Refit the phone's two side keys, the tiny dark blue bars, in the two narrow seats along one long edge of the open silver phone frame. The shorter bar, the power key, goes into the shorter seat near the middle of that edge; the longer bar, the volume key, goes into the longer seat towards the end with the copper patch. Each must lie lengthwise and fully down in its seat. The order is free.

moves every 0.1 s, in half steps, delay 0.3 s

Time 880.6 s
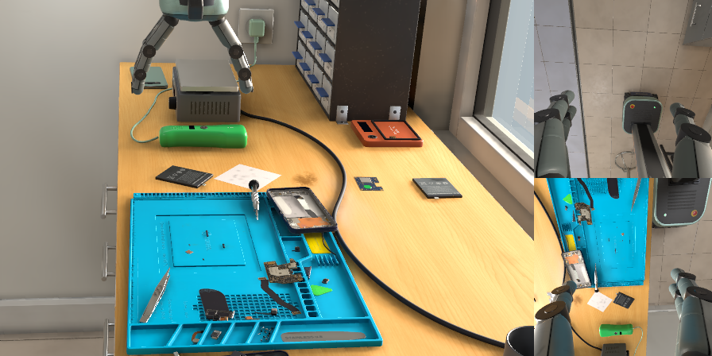C523 R480588544500600500401500486126t500425646i512574647m488574647e501514469 L296589562500600500599500514126t500575645i512426647m488426647e307545485

R498498498 L498498498
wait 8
Rt500501500i500499500m500499500
R499506496500508500500t500509500i500491500m500491500
R501516496500516500500t500512500i500488500m500488500
R503526497500524500500t500511500i500489500m500489500
R505530497500528500500t500508499i500490499m500490499
R510534494500530498500t500507500i500489500m500489500
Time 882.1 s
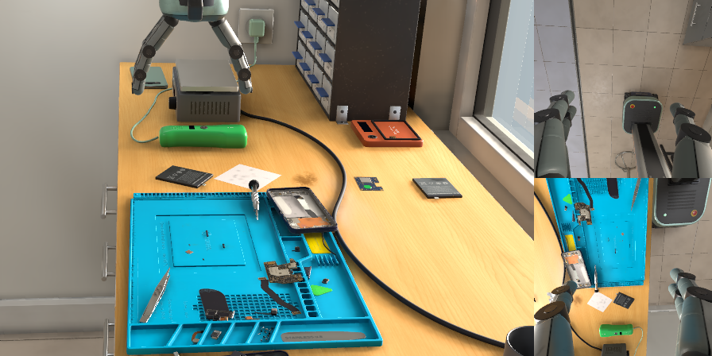C523 R480589544500600500401500488126t500428646i512571647m488571647e500515468 L296588562500600500599500514126t500575645i512426647m488426647e307545485

R510536494502534498500t500506500i500489500m500489500
R512538492502536500500t500506500i500488500m500488500
R514540493500538500500t500507500i500489496m500489496
R514542493500538500500t500508500i500489492m500489492
R513542495500538498500t500508500i500487485m500487485
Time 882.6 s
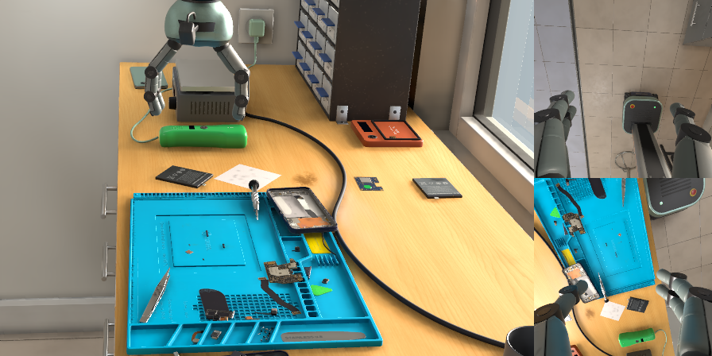C523 R482598543500600500401500513093t500442646i512553647m488553647e496522467 L296588562500600500599500514126t500575645i512426647m488426647e307545485

R513540495500536498500t500509497i500488487m500488487
R512538494500536500500t500509493i500489492m500489492
R510534494502532500500t500509490i500490497m500490497
R507532495500530498500t500512486i500489499m500489499
R505526497500526498500t500511490i500488500m500488500
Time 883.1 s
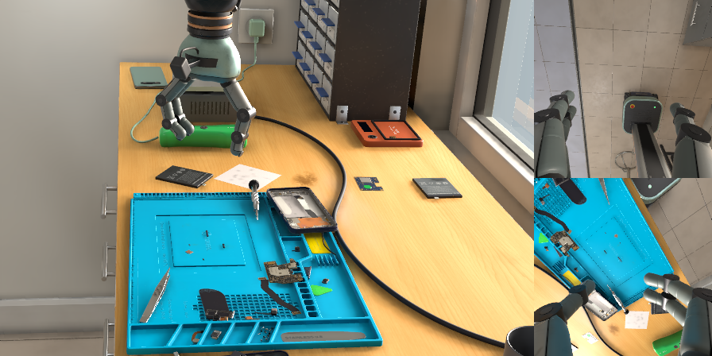C523 R486609542500600500411500545061t500454645i512532634m488532634e491528466 L296588562500600500599500514126t500575645i512426647m488426647e307545485

R500522498500520500500t500508494i500495500m500495500
R500512498502512500500t500506498i500495500m500495500
Rt500505500i500497500m500497500
Rt500506500
Rt500507500
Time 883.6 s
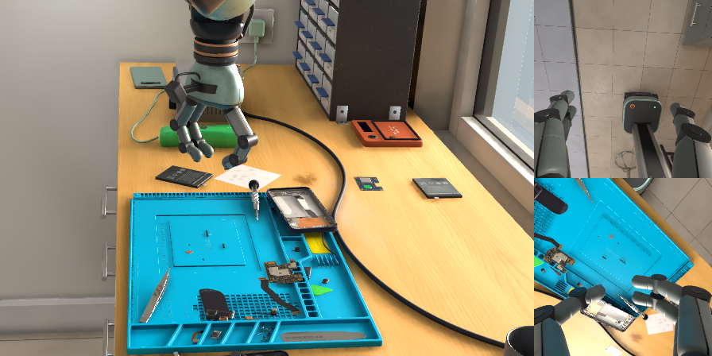C523 R488617542500600500425500566030t500470630i512518631m488518631e487533466 L296588562500600500599500514126t500575645i512426647m488426647e307545485

Rt500506500
Rt500506500
R497496497t500505500
R497494495t500502499i500498499m500498499
Rt500502500i500499500m500499500
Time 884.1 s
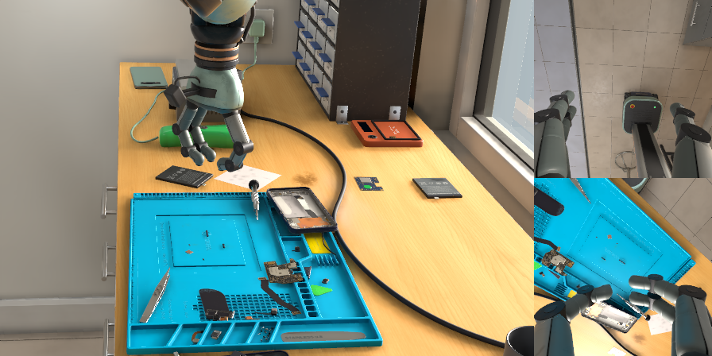C523 R488618542500600500426500567019t500479630i512515631m488515631e487533466 L296588562500600500599500514126t500575645i512426647m488426647e307545485

hold
Ri500501500m500501500
hold
R498502498 L498504498
R498514498e497518503 L498514498e500516502
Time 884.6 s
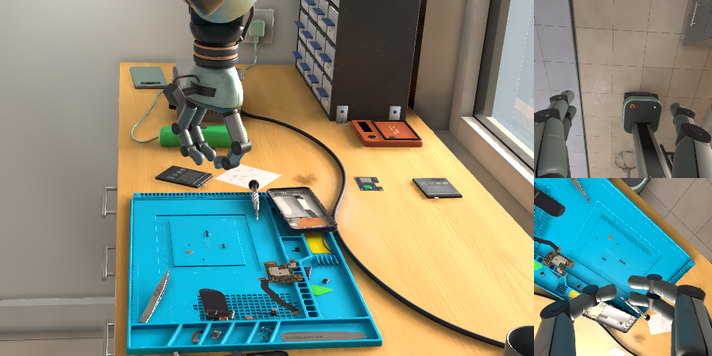C523 R488618541500600500426500567013t500484630i512514631m488514631e487532466 L296588562500600500599500514126t500575645i512426647m488426647e307545485

R498530498e497536503 L498532498e500534502
R498544500e495548503 L498546498e500544502
R500552500e491552504 L498552498e500544500
R498550498e491550504 L498550498e500544500
R499542496e496546501 L498544498e500542500
R498536498e500542502 L498538498e500542502
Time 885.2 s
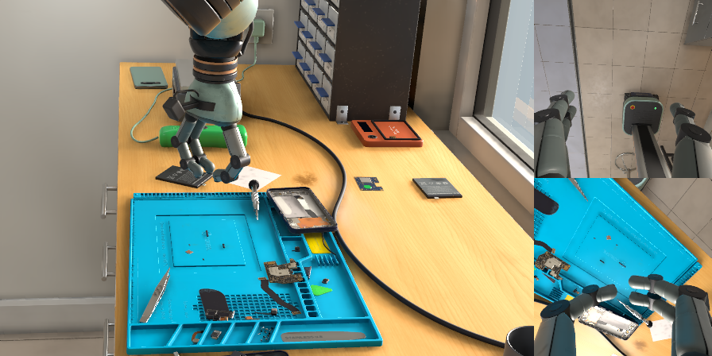C523 R487624541500600500426500567014t500484630i512515631m488515631e486538466 L296595562500600500599500514126t500575645i512426647m488426647e307550484

R498538498e500544502 L498538498e500542502
R498534498e502542500 L498534498e500544502
R498520498e506530499 L498522498e499534504
hold
hold
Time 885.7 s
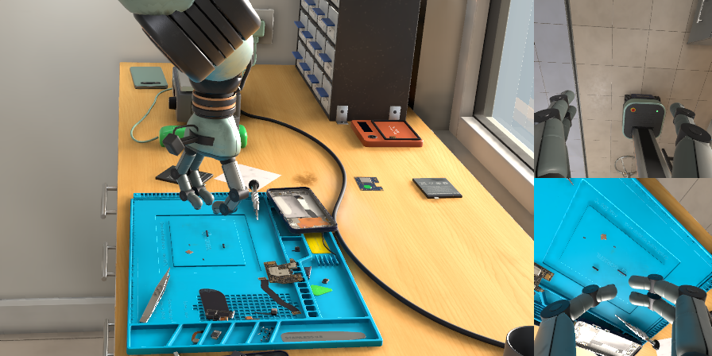C523 R488636542500600500426500567014t500484630i512515631m488515631e486550466 L296607562500600500599500514126t500575645i512426647m488426647e307561484

hold
hold
hold
R500504500
R500512498
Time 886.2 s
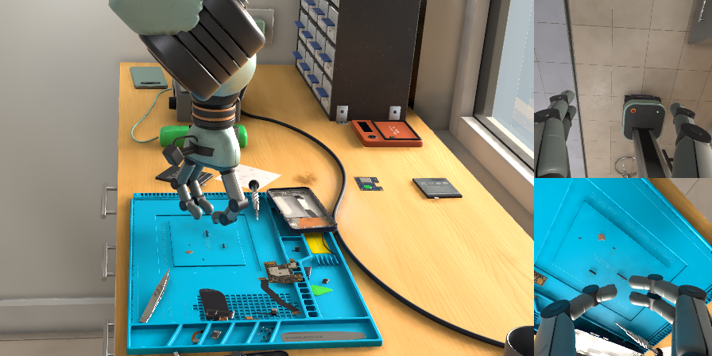C523 R487639541500600500426500567014t500484630i512515631m488515631e487554466 L296610562500600500599500514126t500575645i512426647m488426647e307566485

R500518498
R500520498498500498500 L498498498
R498518498
R498514498
R498508498
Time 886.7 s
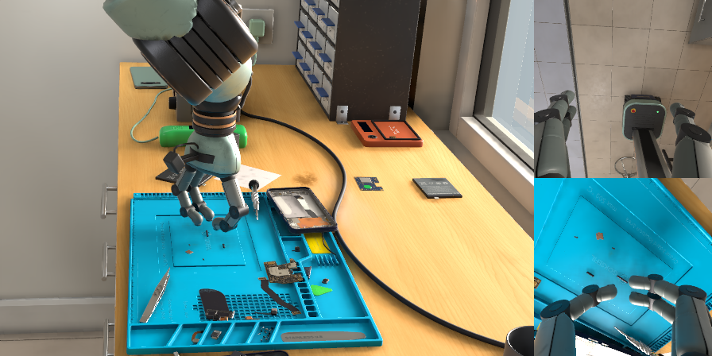C523 R488642542500600500426500567014t500484630i512515631m488515631e485555467 L296610562500600500599500514126t500575645i512426647m488426647e307566485

hold
hold
R500500498
R500496498
Ri500500501
hold
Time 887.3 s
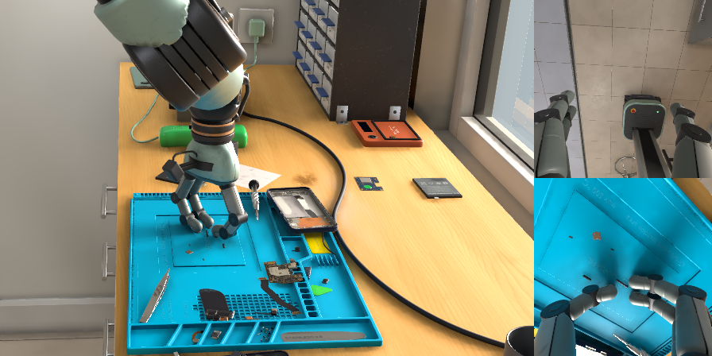C523 R488644542501600500426501567013t500484629i512515630m488515630e483557468 L296610562500600500599500514126t500575645i512426647m488426647e307566485

hold
Rt500505500i500495500m500495500
R498498498
Rt500505500i500494500m500495500
Rt500504500i500495500m500495500
Rt500503500i500495500m500495500
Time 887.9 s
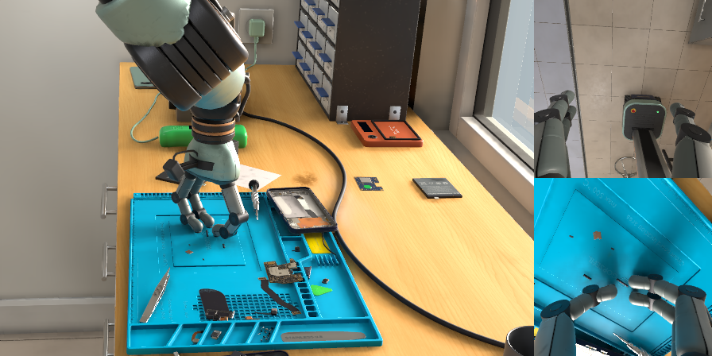C523 R488644542501600500426501567012t500485630i512514631m488514630e483557467 L296610562500600500599500514126t500575645i512426647m488426647e307566485

Rt500504500i500495500m500495500
Rt500504500m500496500
Rt500501499i500498499m500499500
Rt500502498i500497498m500498499
hold
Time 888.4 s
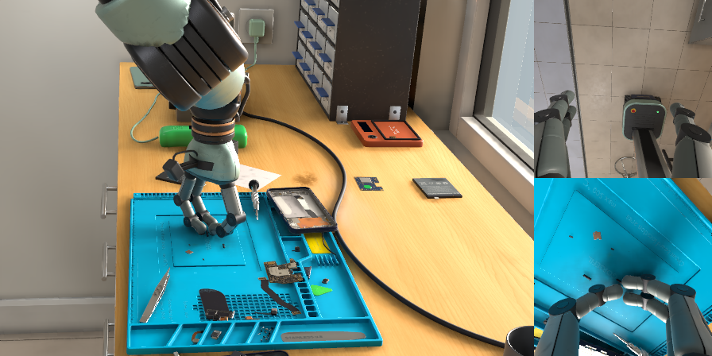C523 R488644542501600500426501567000t500492630i512506631m488506631e483557467 L296610562500600500599500514126t500575645i512426647m488426647e307566485

Rt500503498m500498499
Ri500497498
hold
hold
hold
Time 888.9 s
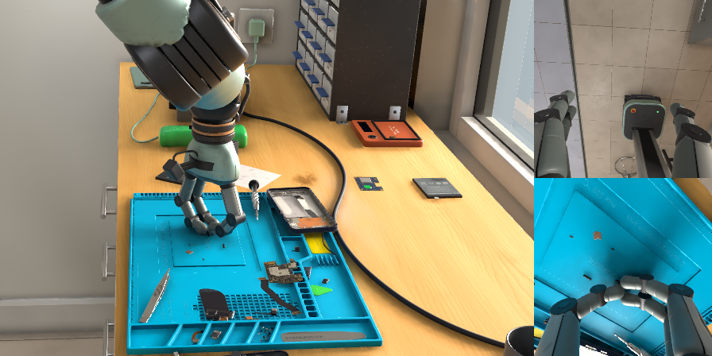C523 R488644542501600500426501567000t500493629i512505631m488504630e483557467 L296610562500600500599500514126t500575645i512426647m488426647e307566485

R498492498
R498486498
R498480498
R498480498
hold
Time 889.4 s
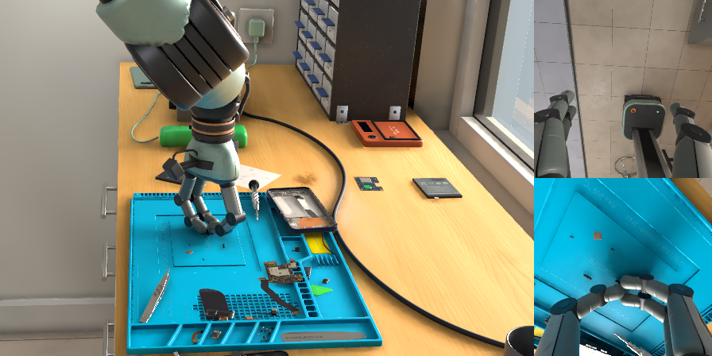C523 R488644542501600500426501567000t500493629i512505631m488504630e483557467 L296610562500600500599500514126t500575645i512426647m488426647e307566485

R498492500
hold
hold
R523486507
R549476517
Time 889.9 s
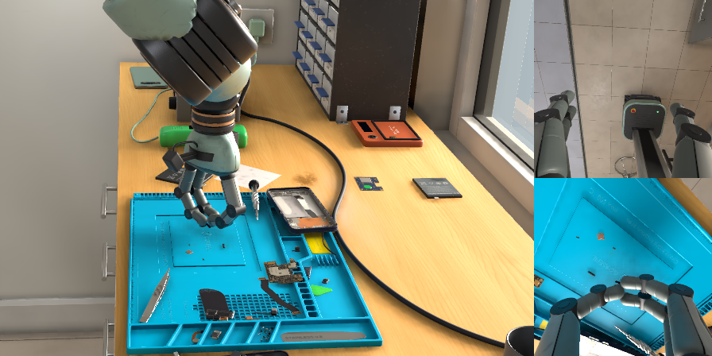C523 R488641542501600500426501567000t500493629i512505631m488504630e485555467 L296610562500600500599500514126t500575645i512426647m488426647e307566485

R576478528500502500500
R587492530
R582508529500502500500
R563518523502502500500
R532514512
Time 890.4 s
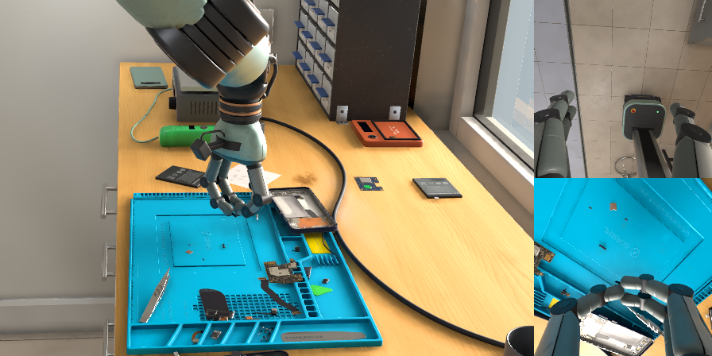C523 R499638546500600499427501568000t500493629i512505631m488504630e488552471 L296610562500600500599500514126t500575645i512426647m488426647e307566485

R512504503
hold
hold
hold
hold
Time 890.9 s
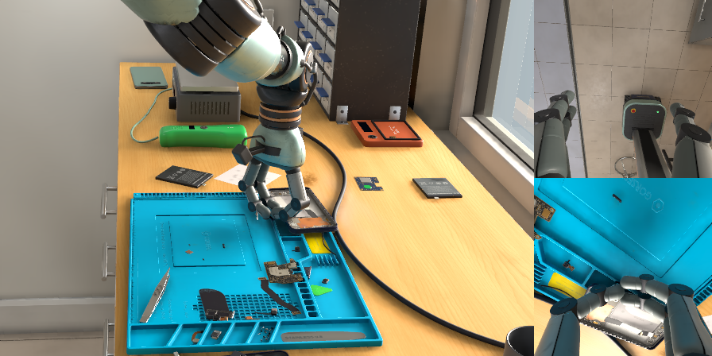C523 R511641550500600500427500569000t500493629i512505631m488504630e486552480 L296610562500600500599500514126t500575645i512426647m488426647e307566484

R498496498500514500500
R499496496500526500500
R499494496500532498500
R499496496500528498500
R498496498500518500500
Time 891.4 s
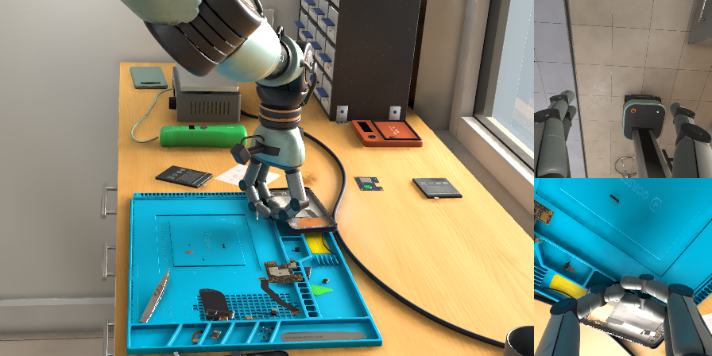C523 R511641550500600500432500573000t500493629i512505631m488504630e486552480 L296610562500600500599500514126t500575645i512426647m488426647e307566484

hold
hold
hold
R504496501502500500500
R510496502506502501500
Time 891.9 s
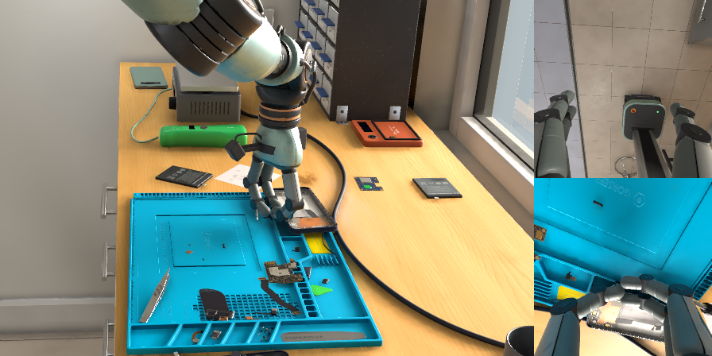C523 R511640550500600500445500583000t500493629i512505631m488504630e486552480 L296610562500600500599500514126t500575645i512426647m488426647e307566485

R515496506508502502500
R518496504508502502500
R515496506510502502500
R514498503512500503500
R510500502510500502500
R506500499
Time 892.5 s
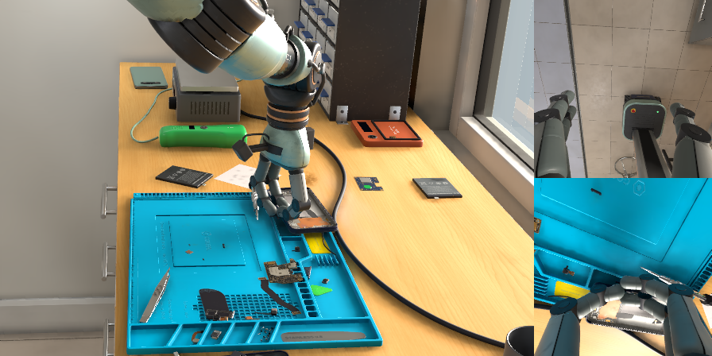C523 R514640551499600504446496584000t500493629i512505631m488504630e487550480 L296610562500600500599500514126t500575645i512426647m488426647e307566485

hold
hold
R498498498
R498498498
hold
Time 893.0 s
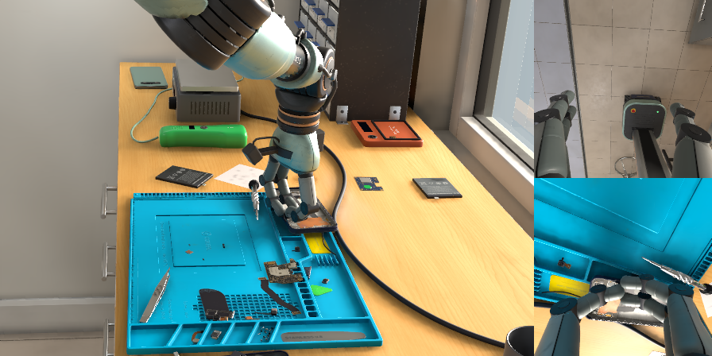C523 R516641552498599510446490584000t500493629i512505631m488504630e488550479 L296610562500600500599500514126t500575645i512426647m488426647e307566484

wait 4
R498498498500496500500
R498500498500494500500
hold
R498500500
hold
hold
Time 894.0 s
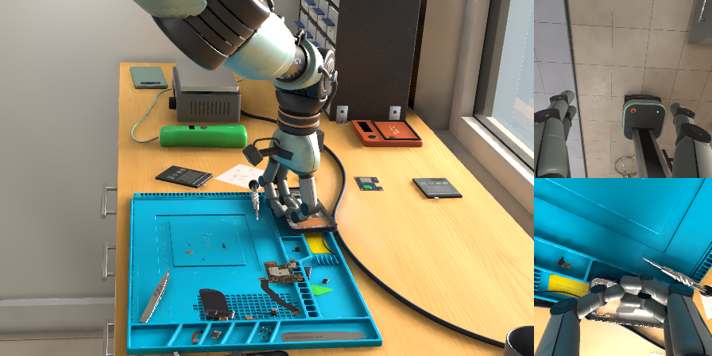C523 R516641552497599510444490583000t500493629i512505631m488504630e488550480 L296610562500600500599500514126t500575645i512426647m488426647e307566485

hold
R498496498500498498500
R500496498500496498500
R500496498500494498500
R500498498
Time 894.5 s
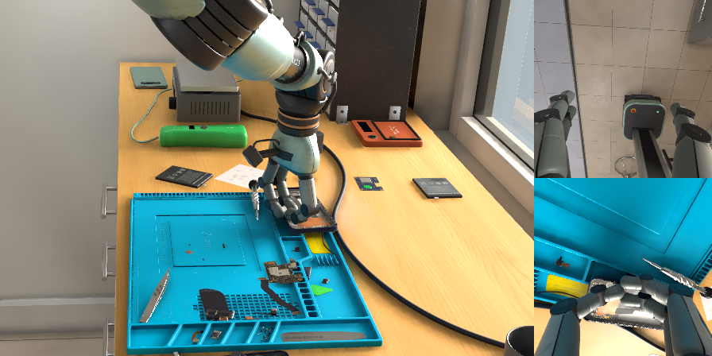C523 R516641552497599510444490582000t500493629i512505631m488504630e488550480 L296610562500600500599500514126t500575645i512426647m488426647e307566485

R499498496500498500500
hold
R499496496
hold
hold
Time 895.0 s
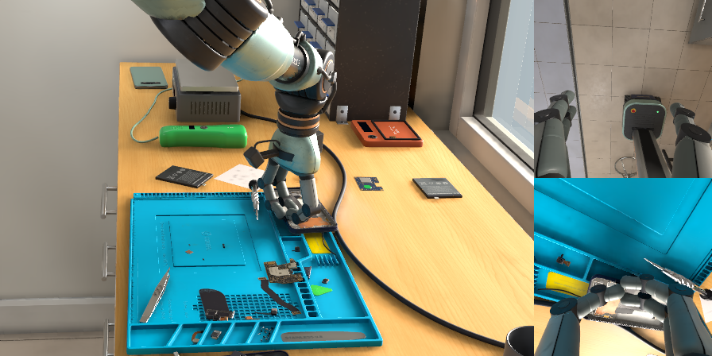C523 R516641552498600510441491580000t500493629i512505631m488504630e488550480 L296610562500600500599500514126t500575645i512426647m488426647e307566485

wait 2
R498498498494500499500
R498498498490500498500
R498498500488500497500
R496498499491500496500
R496498499493500496500
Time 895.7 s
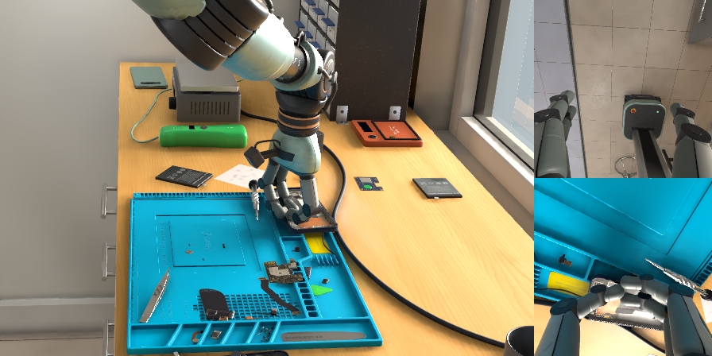C523 R516641552498600508441492580000t500493629i512505631m488504630e487550481 L296610562500600500599500514126t500575645i512426647m488426647e307566485

R498496498495500497500
R498498498494500499500
hold
R498498498498500500500
hold
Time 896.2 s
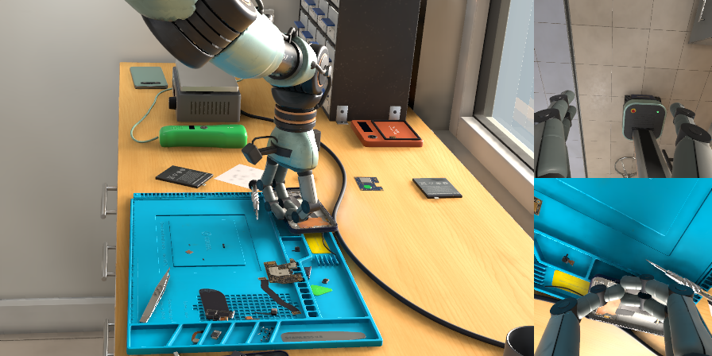C523 R516642552500600500441500581000t500493629i512505631m488504630e485551485 L296610562500600500599500514126t500575645i512426647m488426647e307566484

hold
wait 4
Ri500497499
Rt500502499
Rt500501499i500498499m500501500
hold
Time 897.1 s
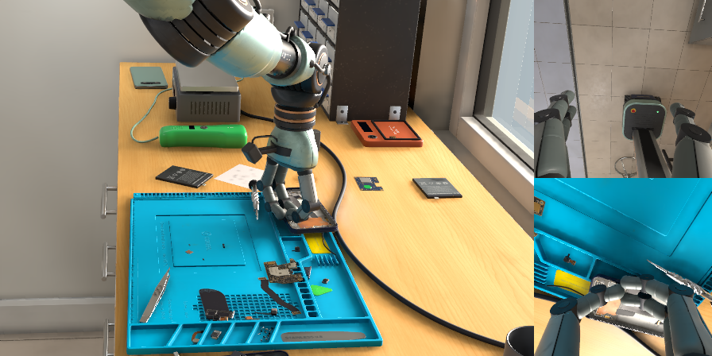C523 R516642552501600498441502581000t500493629i512505631m488504630e484551487 L296610562500600500599500514126t500575645i512426647m488426647e307566484

hold
Rt500500499i500499499m500501500
Rt500497500i500503500m500504501
Rt500493501i500508500m500508501
Rt500492501i500509500m500509500
